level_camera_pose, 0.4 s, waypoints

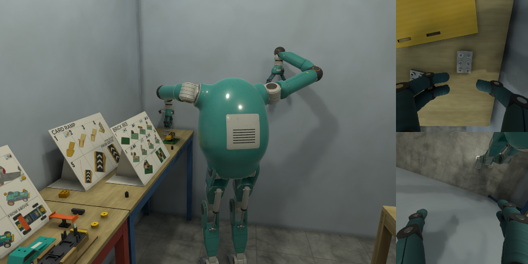R 547 188 1961, -1 100 0, -98 -1 -19, 126, tips 0 -75 146, 12 74 147, -12 74 147. L -220 528 2148, -1 100 0, 22 0 97, 43, tips 0 32 131, 12 -28 131, -12 -28 130. Base. Camera 568, 0 26 97, 100 -2 0
R637547740499600500402499481126t500500500i500500500m500500500 L445632787499600500522500597043t500500500i500500500m500500500 B500500500

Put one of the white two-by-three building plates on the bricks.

L443632788499600500521500598043t500498499i500499500m500499500
